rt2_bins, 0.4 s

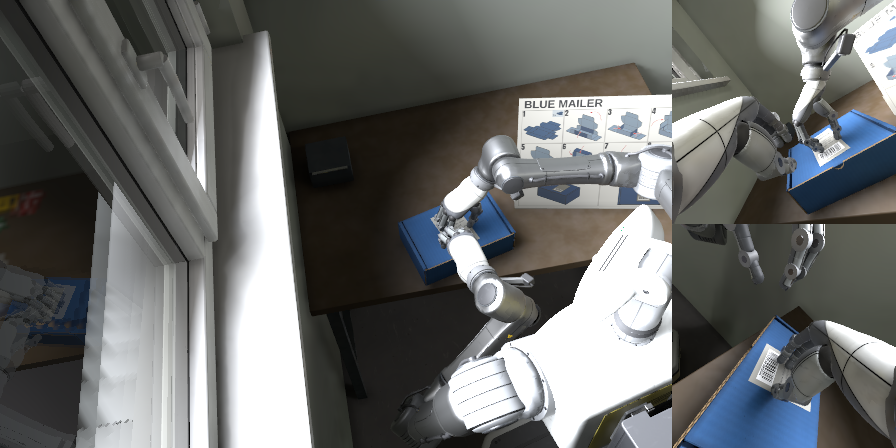R 584 22 895, 1 0 -100, -1 100 0, 33, tips 15 27 135, 25 76 135, 7 76 136, -11 77 131. L 484 82 981, 55 1 -84, -84 0 -55, 26, tips 15 -29 135, 25 -72 136, 6 -72 135, -12 -72 131. Base. Camera -263 462 2373, 56 -9 -82, -37 -92 -15

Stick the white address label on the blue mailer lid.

0 140 128 129 128 128 128 165 128 127 128 128 128 128 128 128 128 128 128 128 128 128 129 128 128 128 190 128 128 128 128 128 128 128 128 128 128 128 128 128 128 128
